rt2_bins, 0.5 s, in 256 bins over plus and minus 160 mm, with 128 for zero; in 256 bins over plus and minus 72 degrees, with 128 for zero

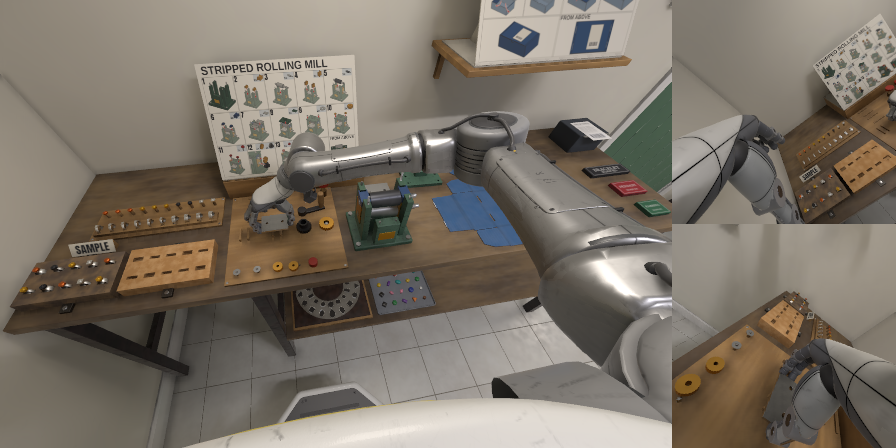R 587 86 48, 0 0 -100, -1 100 0, 66, tips 12 9 134, 26 92 135, 7 92 135, -11 45 61. L 435 517 445, 0 0 -100, -100 0 0, 104, tips 9 10 133, 25 -112 135, 6 -113 135, -11 -113 131. Base. Head -9 51. Camera 130 -9 602, 61 -10 -78, -16 -99 0

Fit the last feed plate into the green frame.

0 113 76 194 128 128 128 127 128 128 128 128 128 128 128 128 128 128 129 127 128 128 128 128 128 128 0 128 128 128 128 128 128 128 128 128 128 128 128 128 128 128 128 128
